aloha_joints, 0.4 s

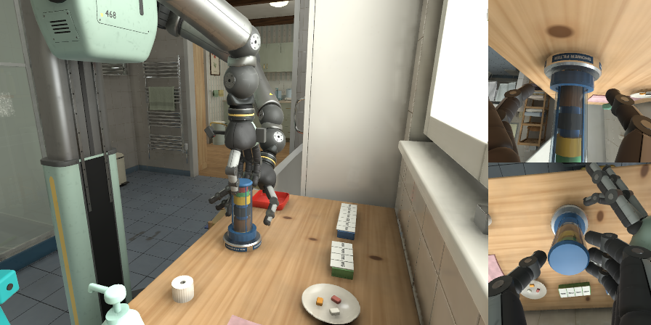R joints 84 18 -113 87 -65 -4 69, 516 -86 161, 0 0 -100, -1 100 0, 53, tips 0 -39 145, 23 27 147, 0 31 147, -23 27 147. L joints 62 18 -112 64 -21 22 -45, 516 -47 60, -6 -70 -71, 100 -9 0, 93, tips 0 57 146, 23 -103 129, 0 -53 147, -23 -103 129. Torso joints 902. Base. Camera 773 -702 385, -36 90 -25, 93 38 0
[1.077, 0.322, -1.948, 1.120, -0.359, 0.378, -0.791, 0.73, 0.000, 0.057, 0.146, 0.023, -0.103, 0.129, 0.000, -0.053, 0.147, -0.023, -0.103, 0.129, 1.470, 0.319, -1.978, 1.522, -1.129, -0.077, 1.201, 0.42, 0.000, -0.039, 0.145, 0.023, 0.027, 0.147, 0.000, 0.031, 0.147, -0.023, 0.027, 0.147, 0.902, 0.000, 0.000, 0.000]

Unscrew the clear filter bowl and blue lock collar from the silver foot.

[1.076, 0.019, -2.123, 0.662, -0.414, 0.755, -0.945, 0.69, 0.000, 0.052, 0.145, 0.023, -0.103, 0.128, 0.000, -0.050, 0.147, -0.023, -0.103, 0.128, 1.471, 0.321, -1.978, 1.524, -1.130, -0.078, 1.201, 0.26, 0.000, -0.025, 0.143, 0.023, 0.019, 0.146, 0.000, 0.022, 0.145, -0.023, 0.019, 0.146, 0.902, 0.000, 0.000, 0.000]
